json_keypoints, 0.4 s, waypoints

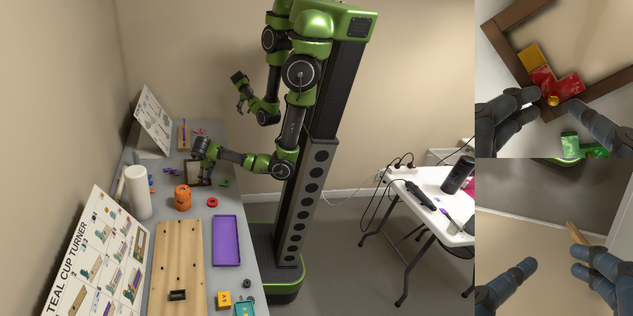R 162 -531 969, 0 0 -100, 91 42 0, 34, tips 0 -26 145, 12 25 146, -12 25 146. L 381 48 875, 4 -1 -100, -44 -90 -1, 28, tips 0 23 146, 12 -22 146, -12 -22 146. Base. Camera 346 1076 1726, -8 -82 -57, -100 5 8
{"right": {"points": [161.6, -531.2, 1088.7, 137.3, -542.0, 968.6, 186.2, -519.3, 968.8], "thumb": [0.0, -26.0, 145.4], "index": [11.5, 25.0, 146.4], "middle": [-11.5, 25.0, 146.4]}, "left": {"points": [376.3, 48.9, 995.3, 370.6, 26.4, 875.1, 391.5, 69.4, 875.6], "thumb": [0.0, 23.1, 145.6], "index": [11.5, -21.9, 146.2], "middle": [-11.5, -21.8, 146.3]}, "base": [0.0, 0.0, 0.000]}

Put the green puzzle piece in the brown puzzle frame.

{"right": {"points": [161.5, -531.2, 1088.7, 137.2, -542.1, 968.6, 186.4, -519.2, 968.8], "thumb": [0.0, -26.2, 145.5], "index": [11.5, 25.3, 146.2], "middle": [-11.5, 25.4, 146.2]}, "left": {"points": [357.6, 46.5, 1035.2, 349.0, 24.7, 915.1, 372.3, 66.8, 915.4], "thumb": [0.0, 22.8, 145.5], "index": [11.5, -21.5, 146.7], "middle": [-11.5, -22.2, 146.2]}, "base": [0.1, 0.0, 0.000]}
